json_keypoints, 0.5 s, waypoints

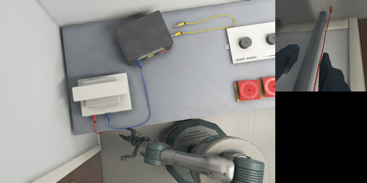R 275 526 425, 37 60 -71, -85 53 0, 44. Base. Camera 335 393 2311, 11 -2 -99, -21 -98 -1
{"arm": {"points": [230.7, 454.6, 510.7, 302.4, 509.3, 425.3, 247.7, 543.4, 425.6]}, "base": [0.0, 0.0, 0.000]}

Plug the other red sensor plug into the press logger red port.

{"arm": {"points": [230.7, 454.8, 400.5, 302.4, 509.5, 315.1, 247.8, 543.6, 315.3]}}
